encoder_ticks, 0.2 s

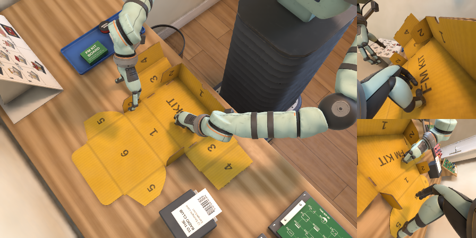R joints 66 28 -39 63 84 -80 -34, 647 -110 115, 38 -25 -89, 17 96 -20, 81, tips 13 -9 104, 18 85 106, 4 86 105. L joints 65 37 -72 70 111 -42 -33, 553 53 1, 8 -9 -99, -30 95 -11, 4, tips 15 -28 90, 15 -52 92, 5 -37 62. Torso joints 287. Base. Camera 816 345 979, -25 -31 -92, -76 65 -1
2801,2364,1608,2760,2999,1141,1667,81,13,-9,104,18,85,106,4,86,105,2785,2464,1225,2843,3313,1572,1672,4,15,-28,90,15,-52,92,5,-37,62,287,0,0,2048

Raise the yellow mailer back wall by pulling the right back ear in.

2795,2356,1606,2744,2988,1158,1652,73,13,-4,105,18,83,106,4,81,105,2773,2452,1231,2824,3318,1575,1648,12,14,-21,95,14,-53,93,5,-37,62,287,0,0,2048
